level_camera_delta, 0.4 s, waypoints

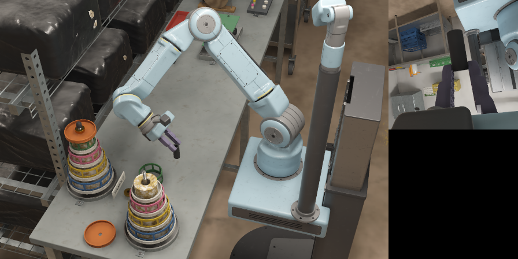R -99 1145 1174, 69 65 -33, 44 -1 90, 19. Base. Camera 1382, -2 68 74, 100 3 0

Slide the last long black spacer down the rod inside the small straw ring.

R400419398500512500490 B500500500
